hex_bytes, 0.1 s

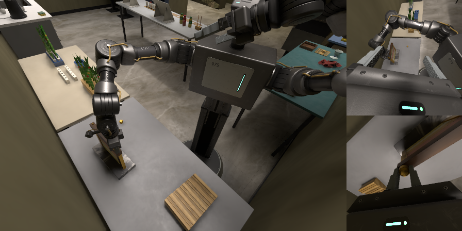R -231 697 410, 0 100 0, -42 0 91, 26. L 120 194 489, -70 57 44, 68 33 65, 110. Base. Camera 944, 4 74 67, 100 -6 0

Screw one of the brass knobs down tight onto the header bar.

8008008007FF7FFAADD0D800800800800800800000800800800
